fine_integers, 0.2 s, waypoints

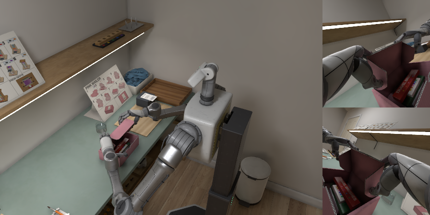R 604 -88 970, 39 60 -70, 58 43 69, 57, tips 13 15 134, 25 88 136, 7 87 135, -11 88 131. L 598 102 971, 44 -57 -70, -61 39 -69, 57, tips 13 -15 134, 25 -89 136, 7 -87 135, -12 -88 131. Base. Camera -267 1144 2171, 36 -73 -58, -89 -46 2
60442,-8815,97044,11237,25465,11571,5654,1274,1502,13409,2454,8817,13571,687,8734,13533,-1135,8800,13142,59835,10208,97148,-12020,24818,-11406,5688,1272,-1479,13393,2497,-8893,13553,699,-8682,13546,-1153,-8789,13139,0,0,0

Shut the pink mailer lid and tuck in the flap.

60267,-8861,96810,11197,25404,11650,5556,1247,1532,13406,2456,8624,13567,688,8691,13530,-1137,8785,13140,59811,10175,96945,-11989,24804,-11437,5606,1249,-1537,13392,2457,-8664,13563,701,-8694,13549,-1155,-8779,13137,42,-72,0
